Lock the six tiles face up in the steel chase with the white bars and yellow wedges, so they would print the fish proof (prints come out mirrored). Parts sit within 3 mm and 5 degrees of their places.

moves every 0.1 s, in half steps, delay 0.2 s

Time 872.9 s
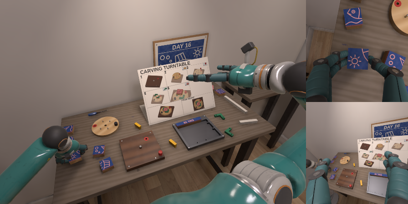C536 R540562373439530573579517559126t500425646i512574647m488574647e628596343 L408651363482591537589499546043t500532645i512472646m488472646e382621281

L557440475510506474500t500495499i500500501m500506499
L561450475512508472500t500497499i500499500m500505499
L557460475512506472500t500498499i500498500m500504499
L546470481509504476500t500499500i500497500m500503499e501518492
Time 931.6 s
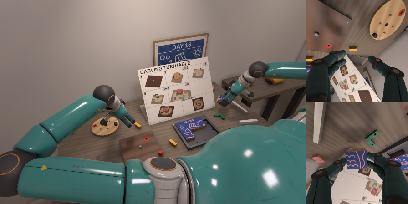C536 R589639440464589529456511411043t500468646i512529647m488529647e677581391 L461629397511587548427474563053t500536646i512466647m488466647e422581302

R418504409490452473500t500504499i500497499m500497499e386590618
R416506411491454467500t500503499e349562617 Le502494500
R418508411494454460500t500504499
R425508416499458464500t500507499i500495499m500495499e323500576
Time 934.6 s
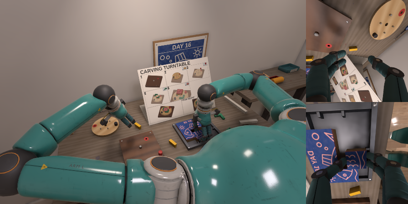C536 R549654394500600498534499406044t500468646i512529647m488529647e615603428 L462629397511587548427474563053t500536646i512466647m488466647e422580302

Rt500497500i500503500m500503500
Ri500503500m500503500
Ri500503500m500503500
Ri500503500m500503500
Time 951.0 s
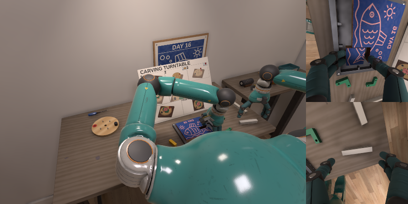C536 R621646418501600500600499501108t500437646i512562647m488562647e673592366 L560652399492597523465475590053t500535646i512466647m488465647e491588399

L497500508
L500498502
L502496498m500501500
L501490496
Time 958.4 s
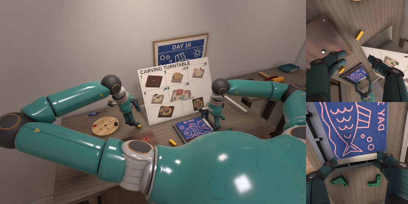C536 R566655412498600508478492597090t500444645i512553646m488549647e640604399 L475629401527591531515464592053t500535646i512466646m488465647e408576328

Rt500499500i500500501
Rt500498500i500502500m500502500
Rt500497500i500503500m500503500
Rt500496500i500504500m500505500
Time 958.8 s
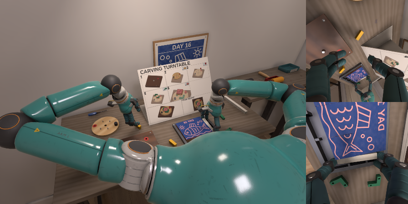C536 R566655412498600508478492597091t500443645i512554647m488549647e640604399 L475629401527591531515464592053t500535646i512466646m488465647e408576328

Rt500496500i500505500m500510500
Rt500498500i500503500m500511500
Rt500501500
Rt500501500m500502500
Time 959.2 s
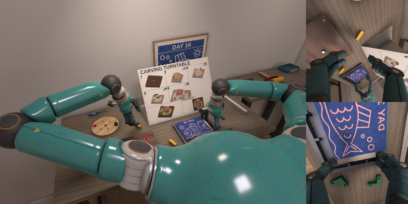C536 R566655412498600508478492597101t500439645i512559647m488556647e640604399 L475629401527591531515464592053t500535646i512466646m488465647e408576328

Rm500499500
R500500502
R497500507
R497500508
R499498504
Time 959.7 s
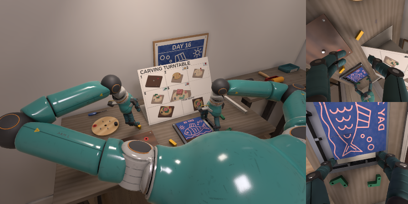C536 R566655413498600508478492597103t500440645i512559647m488560647e640604399 L475629401527591531515464592053t500535646i512466646m488465647e408576328

R500494500
R500486500t500501500
R500478498
R502472498
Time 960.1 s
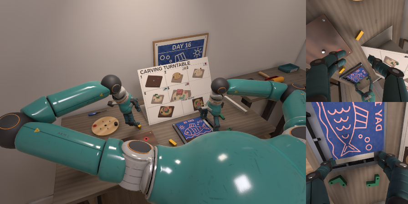C536 R566655413498600508478492597103t500439645i512559647m488560647e640604399 L475629401527591531515464592053t500535646i512466646m488465647e408576328

R502472498
R502476498
R502484498
hold
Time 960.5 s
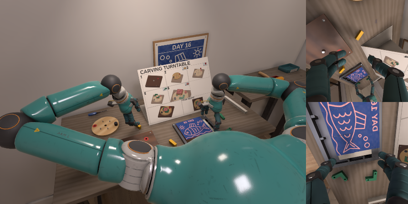C536 R566649413498600508478492597102t500440645i512559647m488560647e640601399 L475629401527591531515464592053t500535646i512466646m488465647e408576328

hold
hold
R502500502501506504500t500508500i500492500m500492500
R508498503504516512500t500512500i500488500m500489500
R515494506505526519500i500488500m500489500
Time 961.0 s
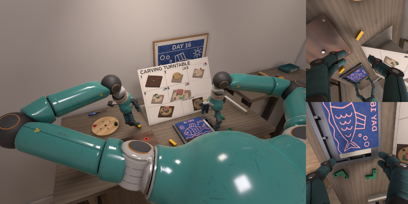C536 R566647413498600508478492597102t500440645i512559647m488560647e640600399 L475629401527591531515464592053t500535646i512466646m488465647e408576328

R521492507504538528500t500506500i500488500m500489500
R528490510503550534500t500504500i500495500m500489500
R532488513502562538500t500505500i500495500m500495500
R535488515496570539500t500507500i500496500m500496500
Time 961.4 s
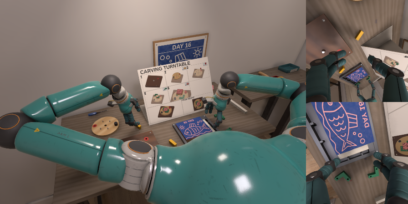C536 R569646414486598512499487599078t500451645i512546647m488547647e649601394 L475629401528591531515464592053t500535646i512466646m488465647e408576328

R537486517491574536500t500499500m500497500e561480434
R537486517486576530500t500512499i500486498m500486498e545472445
R537488519481576525500t500504500i500497500m500497500
R539490519479576521500t500518498i500489499m500490499
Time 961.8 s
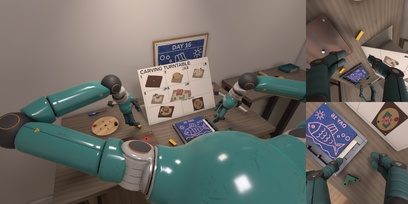C536 R576643418469592522549496587067t500456645i512540647m488540647e664599380 L475629401528591531515464592053t500535646i512466646m488465647e408576328

R539488519479578519500t500498501i500506501m500506501
R537490519479578519500t500495500m500506500
R535490519479578521500
R537494519479578521500i500503500
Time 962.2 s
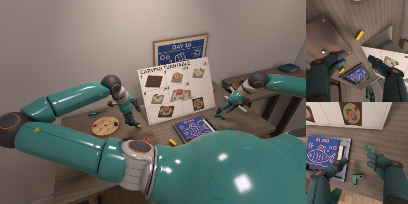C536 R585641422468590528588517545047t500468645i512532646m488532646e670594372 L475630401528591531515464592053t500535646i512466646m488465647e408576328

R537494519479578521500t500499500
R535494519479578521500
R535496519481578523500
R537500519483578523500
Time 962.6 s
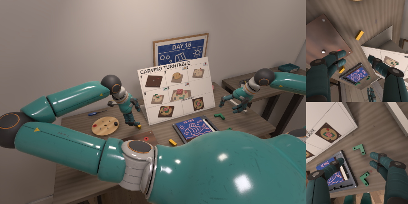C536 R593639426471590533593535486061t500460645i512539647m488539646e672591367 L475629401528591531515464592053t500535646i512466646m488465647e408576328

R537500519483578523500
R535502519481578525500e506488485
R535502519484578527500e504486485
R535502519484578527500e504490487
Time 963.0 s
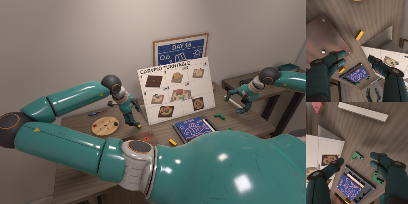C536 R601638430475590536561544434062t500460645i512539647m488539646e674589364 L475629401528591531515464592053t500535646i512466646m488465647e408576328

R535504517483578525500e503492492
R533506519483578525500
R533506519483578523500
R533506519479576519500
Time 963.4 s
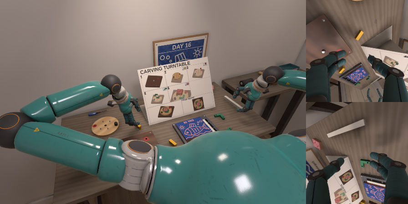C536 R609639434480590539505541409062t500460645i512539647m488539646e675587361 L475629401527591531515464592053t500535646i512466646m488465647e408576328

R533506519472574516500
R529506522467574511500
R528508522462570506500
R525512519462562500500
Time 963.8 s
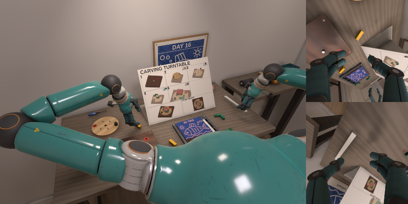C536 R616640438487593534449523417062t500460645i512539647m488539646e674589364 L475629401527591531515464592053t500535646i512466646m488465647e408576328

R520514515463554495500
R514514512471540494500
R511514508479528495500
R507514505487516496500
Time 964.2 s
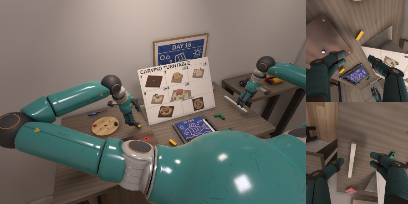C536 R622643442497599511415503448062t500460645i512539647m488539646e667595376 L475629401527591531515464592053t500535646i512466646m488465647e408576328

R503512504495508497500
hold
R500502500500500500500
hold
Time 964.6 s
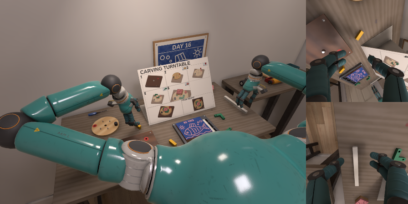C536 R624646443500600500408500460062t500460645i512539647m488539646e663597381 L475629401527591531515464592053t500535646i512466646m488465647e408576328

hold
R504514499t500508500i500492500m500492500
R506528501500502500500t500512500i500488500m500488500
R506536501t500512500i500488500m500488500
R506536499500502500500t500512500i500488500m500488500
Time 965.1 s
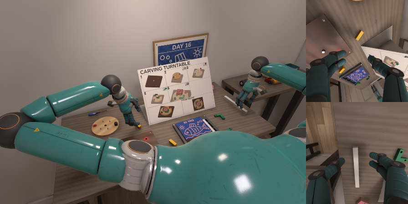C536 R624648443500600500408500460054t500464645i512535647m488535646e663598381 L475629401528591531515464592053t500535646i512466646m488465647e408576328

R504532499t500512500i500487500m500488500
R502526500t500512500i500488500m500488500
R500520500t500504499i500496499m500497499
R498512500t500514495i500489496m500489497
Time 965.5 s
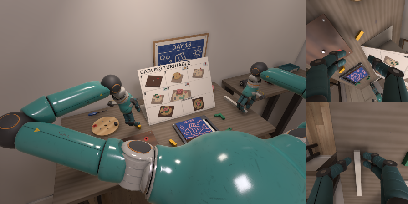C536 R625656443500600500408500462024t500479645i512520647m488521647e664600380 L475629401527591531515464592053t500535646i512466646m488465647e408576328

R498506500t500503499i500497499m500497499
R500502500t500513495i500488496m500489497
Rt500524488i500480492m500481492
Rt500529483i500477489m500478490
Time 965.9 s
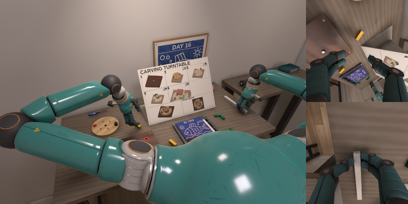C536 R625658443500600500408500462012t500485644i512515646m488515646e664602380 L475629401527591531515464592053t500535646i512466646m488465647e408576328

R500500500t500526485i500479490m500480491
R500492500t500524487i500480491m500481492
R500482498t500522488i500481492m500482492
R495472493504496501500
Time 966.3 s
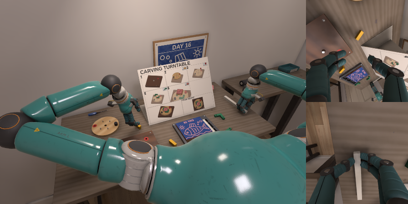C536 R625658443500600500408500462009t500487644i512514645m488514645e664602380 L475629401527591531515464592053t500535646i512466646m488465647e408576328

R488464486508490503500t500521489
R476454473515480506500i500482492
R460450459522470511500m500483493
R445456441528458514500t500521490e538456440
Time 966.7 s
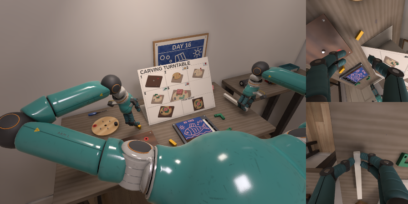C536 R623651440499600504410501457010t500487644i512514646m488514646e666599378 L475629401528591531515464592053t500535646i512466646m488465647e408576328

R431462429533446515500e535450432
R418470423528438512500
R412478422521432507500
R410486426512428498500t500519490i500483493m500484493
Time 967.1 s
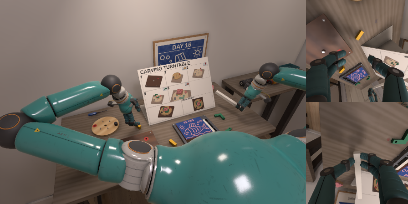C536 R610641428485596523430506429010t500487644i512514646m488514646e673590366 L475629401528591531515464592053t500535646i512466646m488465647e408576328

R411494432503428490500t500519491i500484494m500485494
R414502438493428479500t500518491
R419508443488430471500
R426514452487436468500
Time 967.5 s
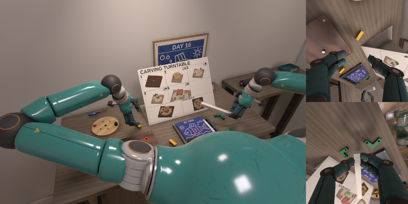C536 R590639412477596518476513404010t500487644i512514646m488514646e672591368 L475629401527591531515464592053t500535646i512466646m488465647e408576328

R438520461487446469500t500517492i500485494m500486494e404520593
R453520468489458477500e420514564
R466520477492470485500
R480518487495482491500
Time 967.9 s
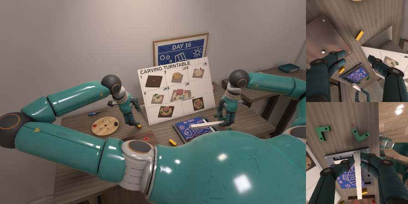C536 R575643402494600502522503402010t500487644i512514646m488514646e653599391 L475629401527591531515464592053t500535646i512466646m488465647e408576328

R491512495
R498506498500498500500
hold
hold
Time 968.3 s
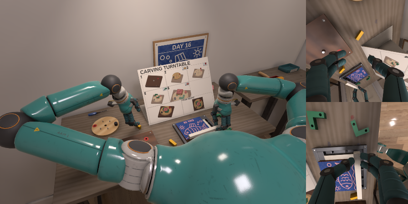C536 R571646399500600498533498406010t500487644i512514646m488514646e644601397 L475630401527591531515465592053t500535646i512466646m488465647e408576328

hold
R496510499503502493500e487488508
R493518497508502487500e474478516
R495522497508500487500e476488516
R496524499505500491500
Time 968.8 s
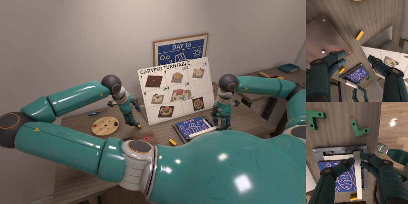C536 R571647399502600499533498406010t500487644i512514646m488514646e643601398 L475629401527591531515464592053t500535646i512466646m488465647e408575328

R498520498
R498512500
R496508499498500502500
R496506501
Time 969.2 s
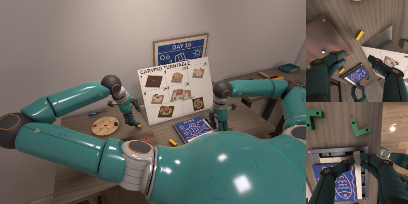C536 R570652399509600503532500405010t500487644i512514646m488514646e638600400 L475629401527591531515464592053t500535646i512466646m488465647e408576328

R496502503
hold
Rt500516493m500487495
hold
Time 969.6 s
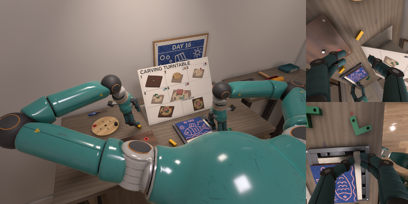C536 R569653399508600502533500405010t500487644i512514646m488514646e638601400 L475629401527591531515464592053t500535646i512466646m488465647e408576328

hold
Rt500508497i500493498m500493498
Rt500501500i500500501m500499500
Rt500499500i500501500m500501500
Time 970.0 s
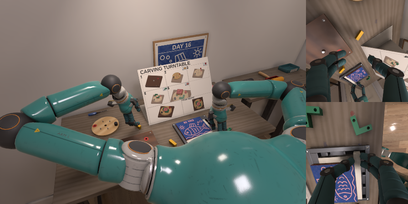C536 R569653399508600502533500405010t500486644i512514646m488514646e638601400 L475629401527591531515464592053t500535646i512466646m488465647e408576328

Rt500498499i500502499m500503499
Rt500498499i500502499m500502499
hold
Rt500499500
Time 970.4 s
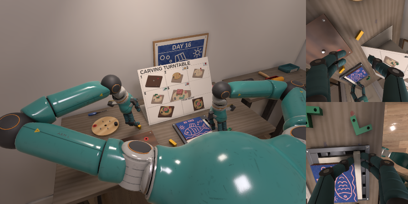C536 R569653399508600502532500405015t500484644i512516646m488517646e638601400 L475629401527591531515464592053t500535646i512466646m488465647e408576328

Rt500498501i500501501m500501501
R500494500t500498501i500502501
R500480500t500498501m500501501
R500470500i500501500e502474500
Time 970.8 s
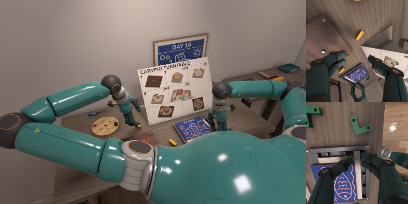C536 R569653399508600502532500405018t500482645i512518646m488518646e638601400 L475629401527591531515464592053t500535646i512466646m488465647e408576328

R500468500t500499500e500458498
R500476500t500499500e502464498
Re500480498
R500498500
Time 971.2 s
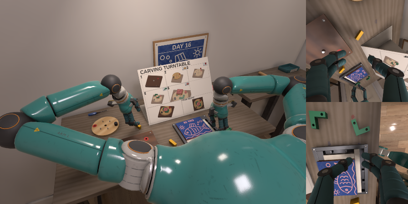C536 R569647399508600503533500405021t500481645i512519647m488519647e638596400 L475629401527591531515464592053t500535646i512466646m488465647e408576328

hold
hold
R507492503500494502500 L501502504499504504500t500491500i500508500m500509500
R517484508503486504500 L499504510497512508500t500488500i500512500m500512500
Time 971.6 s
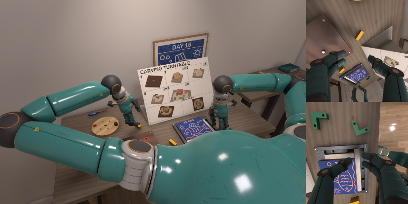C536 R569646399508600502533500405021t500480645i512519647m488519647e638593400 L475630401527591531515464592053t500535646i512466646m488465647e408575328

R530476512503474510500 L499510518494520515500t500488500i500512500m500512500
R540468514506462513500 L498516527491528522500t500496499i500502500m500503499
R553460518513452518500 L499522535486536528500t500486495i500510497m500511497
R562454521517444522500 L498530539483542533500t500497499i500502499m500502499e531534603
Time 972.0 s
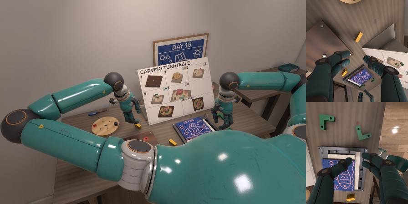C536 R574642401502600505546504411021t500480645i512519647m488519647e644592397 L474631404523594525528469591030t500523646i512477647m488477647e408578334

R568456522524438523500 L498534539480542531500t500488496i500510497m500510497
R568460522527436520500 L499536535481538525500t500503502i500500501m500500501
R564470523526442514500 L498534525485530518500t500496500i500504500m500504500
R554482520524450511500 L497530519492520511500t500486495i500511497m500511497
